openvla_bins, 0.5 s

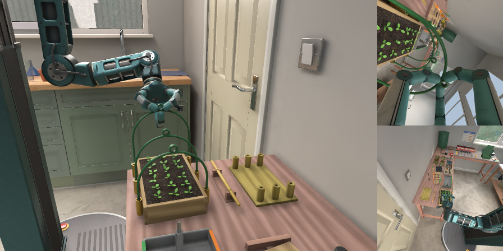R -68 -32 619, 24 45 -86, 1 -89 -46, 10, tips 0 -8 135, 14 8 135, -14 8 135. Camera 374, 0 -94 -35

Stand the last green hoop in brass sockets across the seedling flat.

128 137 131 128 128 128 0 128 128 128 128 128 127 128 129 128
